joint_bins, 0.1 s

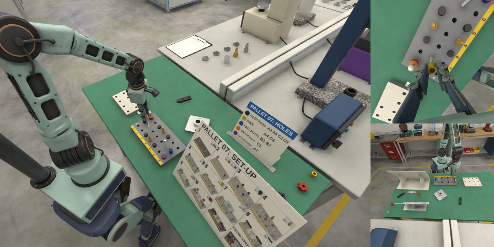R joints -50 5 -57 130 6 47 58, 360 -33 973, 0 0 -100, -93 -36 0, 19. Torso joints 335. Base. Camera -94 -503 1655, 56 31 -77, 47 -88 -2

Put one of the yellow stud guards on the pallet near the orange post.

129 130 129 128 131 127 126 0 128 128 128 128
